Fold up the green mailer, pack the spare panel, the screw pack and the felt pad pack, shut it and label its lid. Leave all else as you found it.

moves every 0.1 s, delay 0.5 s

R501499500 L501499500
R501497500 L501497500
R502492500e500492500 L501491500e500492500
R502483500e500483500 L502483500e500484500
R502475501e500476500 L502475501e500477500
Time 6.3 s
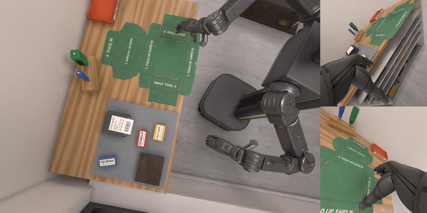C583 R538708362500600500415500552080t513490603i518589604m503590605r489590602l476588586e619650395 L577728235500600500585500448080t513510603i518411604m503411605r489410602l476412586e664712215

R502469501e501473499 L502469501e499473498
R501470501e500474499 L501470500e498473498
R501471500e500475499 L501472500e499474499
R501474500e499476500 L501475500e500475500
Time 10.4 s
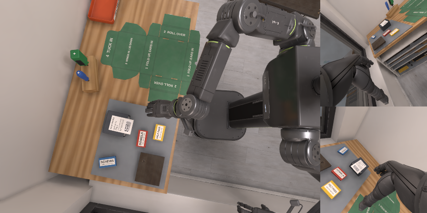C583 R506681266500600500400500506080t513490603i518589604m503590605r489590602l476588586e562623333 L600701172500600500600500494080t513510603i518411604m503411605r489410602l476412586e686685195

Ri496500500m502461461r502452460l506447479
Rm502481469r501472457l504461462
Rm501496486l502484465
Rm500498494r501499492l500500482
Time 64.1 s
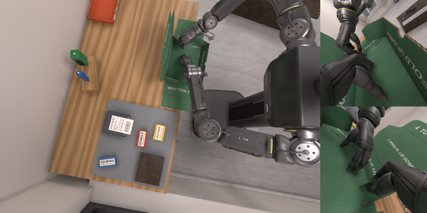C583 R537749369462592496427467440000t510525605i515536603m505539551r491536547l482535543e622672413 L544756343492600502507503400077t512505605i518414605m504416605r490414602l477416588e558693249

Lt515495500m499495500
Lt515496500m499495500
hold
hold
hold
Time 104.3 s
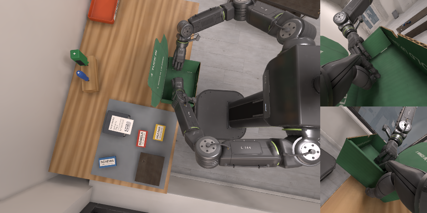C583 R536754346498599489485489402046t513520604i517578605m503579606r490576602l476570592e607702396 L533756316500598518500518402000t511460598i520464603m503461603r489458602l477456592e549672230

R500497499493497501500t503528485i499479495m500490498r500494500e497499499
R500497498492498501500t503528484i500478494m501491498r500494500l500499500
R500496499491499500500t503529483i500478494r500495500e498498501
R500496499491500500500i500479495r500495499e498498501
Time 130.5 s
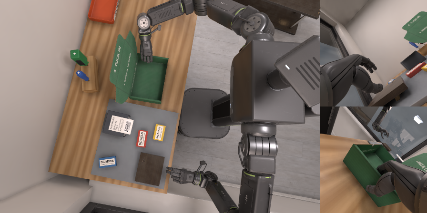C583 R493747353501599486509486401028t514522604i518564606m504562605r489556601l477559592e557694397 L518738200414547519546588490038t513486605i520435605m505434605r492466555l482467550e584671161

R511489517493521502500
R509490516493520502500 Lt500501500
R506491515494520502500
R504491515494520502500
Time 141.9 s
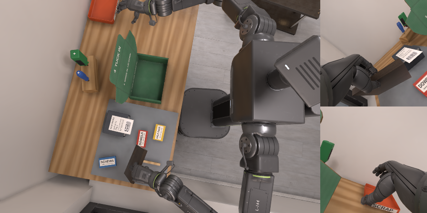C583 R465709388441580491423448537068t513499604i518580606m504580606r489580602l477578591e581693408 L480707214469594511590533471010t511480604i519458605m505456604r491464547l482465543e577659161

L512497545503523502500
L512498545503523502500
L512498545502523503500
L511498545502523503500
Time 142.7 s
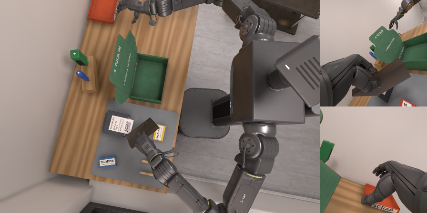C583 R465709388441580491423448537068t513499604i518580606m504580606r489580602l477578591e581693408 L488705247477592531559539429010t511480604i519458605m505456604r491464547l482465543e567680167

L503501549506522501500
L501503550506522501500
L499503551507521501500t507463482i494523485
L498504551508521501500
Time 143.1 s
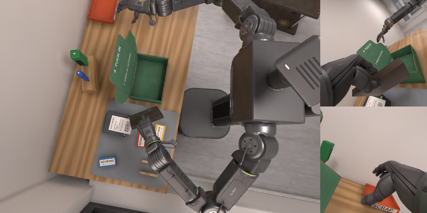C583 R465709388441580491423448537068t513499604i518580606m504580606r489580602l477578591e581693408 L491705264484591539535542417010t512479604i519458605m505456604r491464547l482465543e557690175

L498505553509520500500
L498506554509518500500
L500508556510512500500
L501510556511507500500
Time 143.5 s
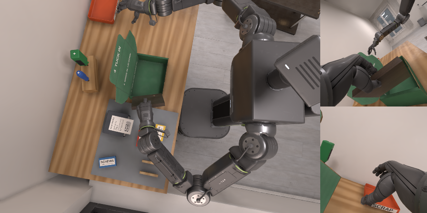C583 R465709388441580491423448537068t513499604i518580606m504580606r489580602l477578591e581693408 L492705280494588547514548413010t512479604i520457605m505456604r491464547l482465543e546699188

L502513557511502499500
L502513553511500499500
L502509536508499499500
L501504516t506463482m499514491
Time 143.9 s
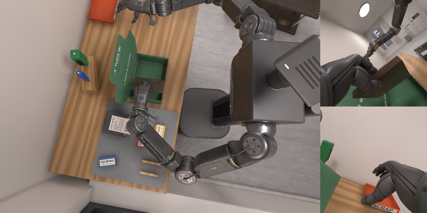C583 R465709388441580491423448537068t513499604i518580606m504580606r489580602l477578591e581693408 L491708302509582557490557419010t513479604i519457605m505457604r491464547l482465543e535705207

hold
hold
L501499498
hold
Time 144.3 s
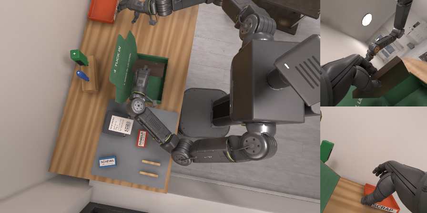C583 R465709388441580490423448537068t513499604i518580606m504580606r489580602l477578591e581693408 L491712322512574567487568428010t513479604i519457605m505457604r491464547l482465543e533709226

hold
L501498498
hold
hold
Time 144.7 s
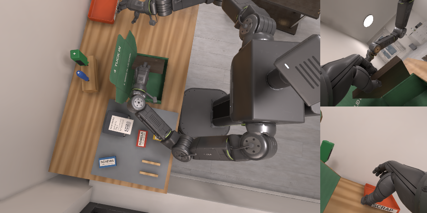C583 R465709388441580490423448537068t513499604i518580606m504580606r489580602l477578591e581693408 L491713325512572568488569429010t513479604i519457605m504457604r491464547l482465543e534711229

hold
hold
L499507497500501499500
L497516496
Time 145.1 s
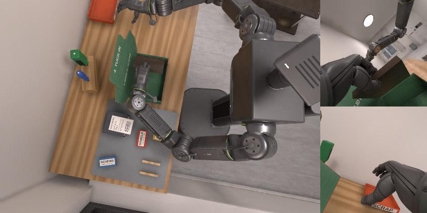C583 R465709388441580490423448537068t513499604i518580606m504580606r489580602l477578591e581693408 L491713325512572568488569429010t513479604i519457605m504457604r491464547l482465543e534711229

L497527496500501498500
L498535497
L500540498t505463482m499513492
L501541499e506507509
L502534499e504504508
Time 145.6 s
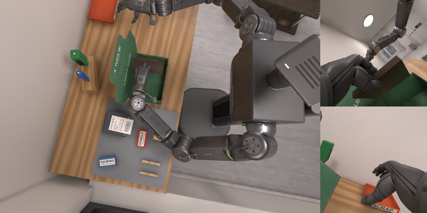C583 R465709388441580490423448537068t513499604i518580606m504580606r489580602l477578591e581693408 L491714324513572568488569429010t513479604i519457605m504457604r491464547l482465543e534711229

L502524499
L501513498
hold
hold
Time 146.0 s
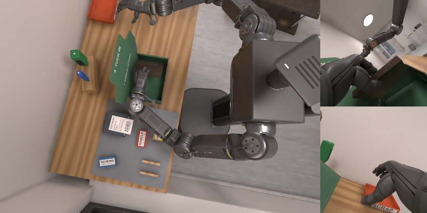C583 R465709388441580490423448537068t513499604i518580606m504580606r489580602l477578591e581693408 L490727324514572568488569429010t513479604i519457605m505456604r491464547l482465543e536713232

hold
L501498497t504470489i495518490m498511494
L502497495t501489498i498507497m499504498
L502497495499500501500t500501500i500499500m501500500
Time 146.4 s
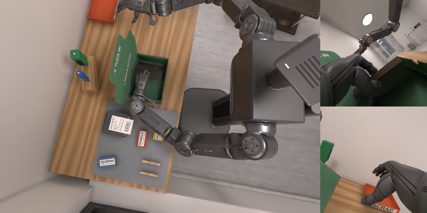C583 R465709388441580490423448537068t513499604i518580606m504580606r489580602l477578591e581693408 L490736324514572568488569429010t512479604i519457605m507456604r491464547l482465543e538715234

L501499496498500501500t501501500i500498500m504499500
L500503497497500501500t500501499i500498500m502498500
L500508496496500501500t500501499i500498500m501497500
L500512495494500501500t500503499i500493500m501492500r500501501l500500501
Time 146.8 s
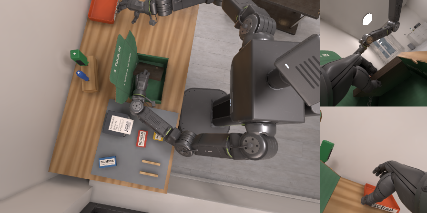C583 R465709388441580490423448537068t513499604i518580606m504580606r489580602l477578591e581693408 L490736323514572568488569429010t512479604i520457605m503456605r491464547l482465543e538715234

L501514494492500501500t501507500i500485500m500485500r500502503l501502502
L501515495491500502500t501511500i500482500m499482500r500502505l500501503
L501515496490500502500t501516500i500479500m499480500r500500504l501502504
L501516497489500502500t501521499i500480500m499481500r500500503l500500505
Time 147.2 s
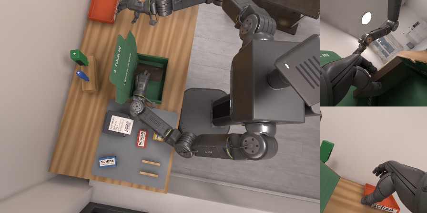C583 R465709388441580490423448537068t513499604i518580606m504580606r489580602l477578591e581693408 L490736322513574566488567427015t512483604i520455605m507455605r491464547l482465543e538715233

L500517498489500502500t501522497i500481500m499481500
L501517499489500502500t501517496i500487500r500500502
L501516500489500502500t500506498
L501515500491500502500t499494502r500500502
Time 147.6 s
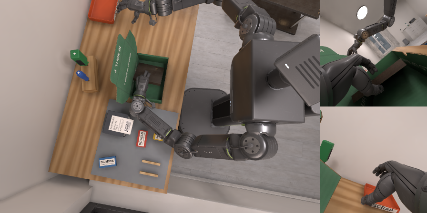C583 R465709388441580490423448537068t513499604i518580606m504580606r489580602l477578591e581693408 L490742321512580558487560421040t513492604i520440605m507438605r491466551l482467545e537714232

L501513499493500502500t499489504
L501509497494500501500t499490503
L501507495494500501500t499489503r500500501
L500506494495500501500t499490502
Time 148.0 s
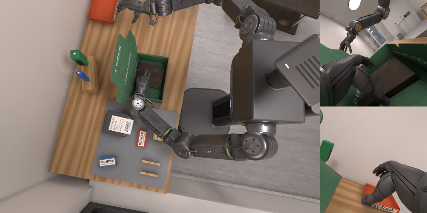C583 R465709388441580490423448537068t513499604i518580606m504580606r489580602l477578591e581693408 L490749320511588547486548414080t514516601i520418605m506418605r492466553l482467549e536713233

L500504494496500500500t499491501
L500501494496500500500t499493501
L501498495497500501500
L501497496498500501500
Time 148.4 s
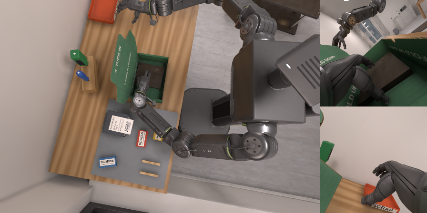C583 R466709388441580490423448537068t513499604i518580606m504580606r489580602l477578591e581693408 L490752319509592538485539409080t513510603i520417605m505417605r492466555l482467549e534711234

Lt500502500
Lt500504499
hold
hold
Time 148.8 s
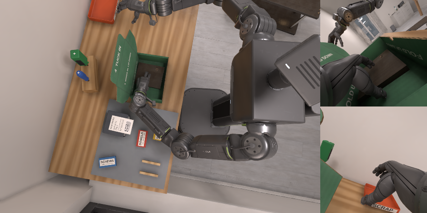C583 R465709388441580490423448537068t513499604i518580606m504580606r489580602l477578591e581693408 L489753317508595532485532407072t513502605i520417605m505417605r492466555l482467549e533710232

L501477499t500504500i500498500m500498500e493492493
L501455498501499500500t501505500i500496500m500496501
L503444490501495500500
L506449482502489499500m500498500
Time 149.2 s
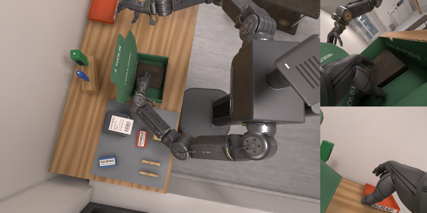C583 R465709388441580490423448537068t513499604i518580606m504580606r489580602l477578591e581693408 L489752316507595530484530406073t512502605i520417605m505417605r492466555l482467549e533710231

L507462474503484499500
L508475470504480499500
L509486468504479499500
L509492468504479500500
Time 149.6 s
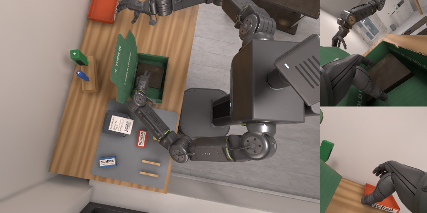C583 R465709388441580490423448537068t513499604i518580606m504580606r489580602l477578591e581693408 L489743316507595530485531406080t513507604i520414605m505414605r492466555l482467549e531708229

L509494469504479500500
L509495469504479500500
L510495468504479499500
L510496468504479499500
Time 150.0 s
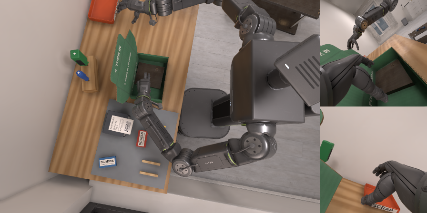C583 R465709388441580490423448537068t513499604i518580606m504580606r489580602l477578591e581693408 L491730308501594534505534406080t513508604i520413605m505413605r492466555l482467549e533706215

L510497468503479499500
L509497468502479499500
L509498467500479498500
L509499467499479497500
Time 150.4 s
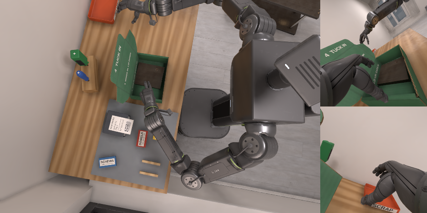C583 R465709388441580490423448537068t513499604i518580606m504580606r489580602l477578591e581693408 L494728297492592537529538412080t513508604i520413605m505413605r492466555l482467549e543708201

L509501466497479496500
L509502466496479495500
L509503466494479494500
L509504466493480493500
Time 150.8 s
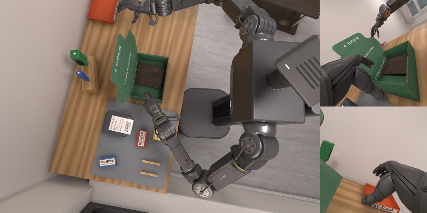C583 R465709388441580490423448537068t513499604i518580606m504580606r489580602l477578591e581693408 L497727285483591537551540424080t513508604i520413605m505413605r492466555l482467549e555710191

L508504466493480493500
L508505466492481492500
L508506467492481492500
L508508467492481492500
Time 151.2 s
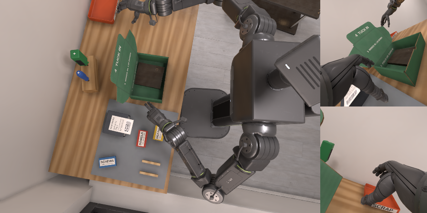C583 R465709388441580490423448537068t513499604i518580606m504580606r489580602l477578591e581693408 L500727273479593529571535439080t513508604i520413605m505413605r492466555l482467549e566711186

L508514468492482491500e506497495
L507522470492483489500
L505538478493488488500
L503548487494493488500
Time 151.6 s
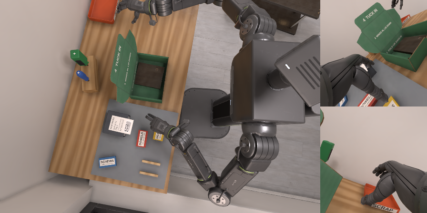C583 R465709388441580490423448537068t513499604i518580606m504580606r489580602l477578591e581693408 L502728262481596518585525454080t513508604i520413605m505413605r492466555l482467549e572711183

L502538494496497492500
L501519498
hold
hold
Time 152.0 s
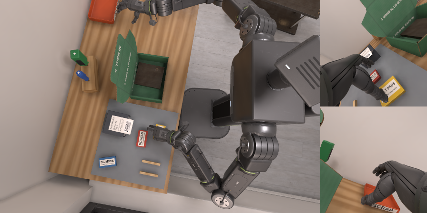C583 R465709388441580490423448537068t513499604i518580606m504580606r489580602l477578591e581693408 L505734249491599505596510475080t513508604i520413605m505413605r492466555l482467549e575710181

hold
L501507500t500493500i500505500m500505500l501501501
L501515500
L501520500i500504500m500505500
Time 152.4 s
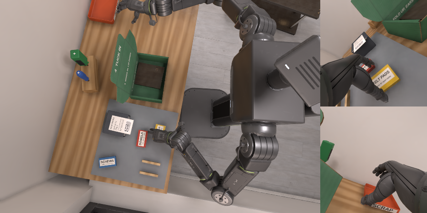C583 R465709388441580490423448537068t513499604i518580606m504580606r489580602l477578591e581693408 L506746247500600500598500479080t513508604i520413605m505413605r492466555l482467549e577712184

L501520500t499494500i500504500m500505500
L501514499t499493500i500505500m500505500
Lt500493500m500505500
Lt500494500i500504500m500505500
L501500500t500494500i500505500m500505500
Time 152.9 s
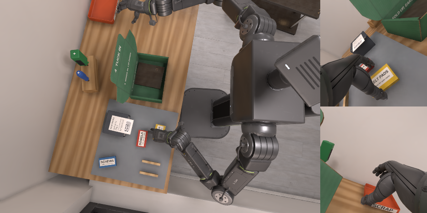C583 R465709388441580490423448537068t513499604i518580606m504580606r489580602l477578591e581693408 L506749247500600500598500478073t513503604i520418606m505416605r492466556l482467550e577713184

Lt500494500i500505500m500505500
Li500505500m500505500
Lt500499500i501500500m500501500
Lt500493500i500503500m500502500r500500499l500500499
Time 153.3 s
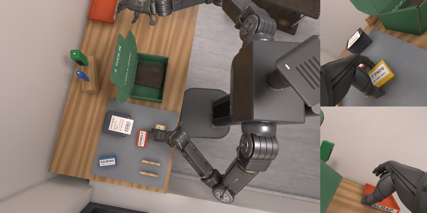C583 R465709388441580490423448537068t513499604i518580606m504580606r489580602l477578591e581693408 L506754247500600500598500478061t512496604i520423605m505422605r492466556l483468550e579714185

Lt501487499i500505500m500505499r500500497l500500498
Lt501483498i499507500m500507499
Lt501485498i499508500l501500498
Lt501485498i499509500m500509499r500500498l501500498
Lr500500498
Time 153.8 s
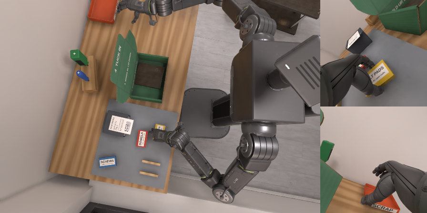C583 R465709388441580490423448537068t513499604i518580606m504580606r489580602l477578591e581693408 L506754247500600500598500478053t513492604i520427605m505427605r492466556l483468550e579714185

L501496499500501500500r500500498l500500498
L501476499500504500500r500500498l500500498
L500455501500507500500
L499443507501512501500r500500498l500500498e474476484
L499444515502516503500e466468482
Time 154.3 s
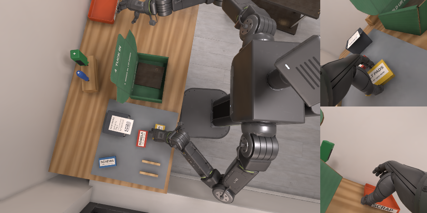C583 R465709388441580490423448537068t513499604i518580606m504580606r489580602l477578591e581693408 L506754247500600500598500478049t513490604i520427605m506427605r492466552l483467547e579714185

L498457524504519504500e467472488
L497471531505520505500r500499498l500499499e473486498
L496483536506521506500
L495489539506521507500
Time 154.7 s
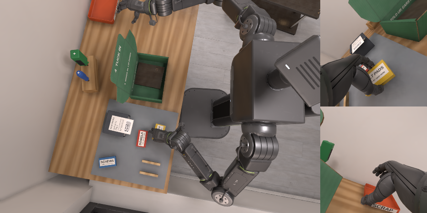C583 R465709388441580490423448537068t513499604i518580606m504580606r489580602l477578591e581693408 L506744247500600500596500473049t513490604i520428605m506428605r492466550l482467545e577712183

L495492540507521508500
L495494541507521508500
L495495541507521507500
L494496541506521507500
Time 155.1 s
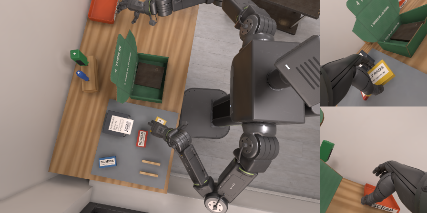C583 R465709388441580490423448537068t513499604i518580606m504580606r489580602l477578591e581693408 L504730256495600505588507452049t513490604i520428605m506428605r492466548l482467544e566703179

L494496542505521506500
L494497543504522505500
L494499545502522504500
L493501545500523502500
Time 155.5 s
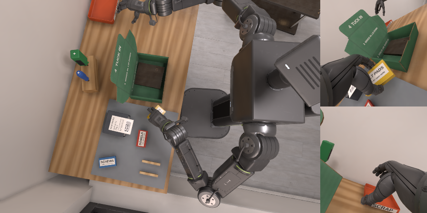C583 R465709388441580491423448537068t513499604i518580606m504580606r489580602l477578591e581693408 L502728271489598514571518432049t513490604i520428605m506428605r492466548l482466543e560706184

L493502546497523501500
L493503546495522500500
L493504546494522499500
L494504545494522499500
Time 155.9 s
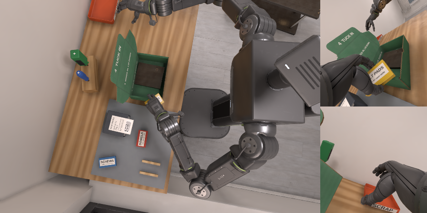C583 R465709388441580491423448537068t513499604i518580606m504580606r489580602l477578591e581693408 L499727286487597523550526417049t513490604i520428605m506428605r492466548l482466543e552708192

L494505545494522499500
L494508544493521499500
L494516543492520500500
L495527539491518500500
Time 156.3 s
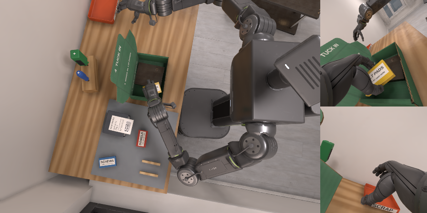C583 R465709388441580491423448537068t513499604i518580606m504580606r489580602l477578591e581693408 L496728303493597521525522406049t513490604i520428605m506428605r492466548l482466543e539707205

L497542527490512501500
L500553513490506501500t500485498r500499499l500499500
L501546503493502502500
L501531499
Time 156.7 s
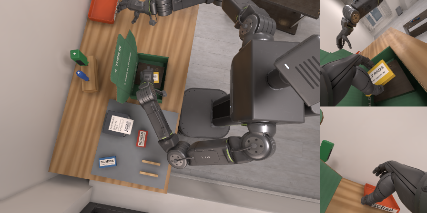C583 R465709388441580491423448537068t513499604i518580606m504580606r489580602l477578591e581693408 L494731319500599514499514401049t513490604i520428605m506428605r492466548l482466543e528703224

L501515499
hold
hold
hold
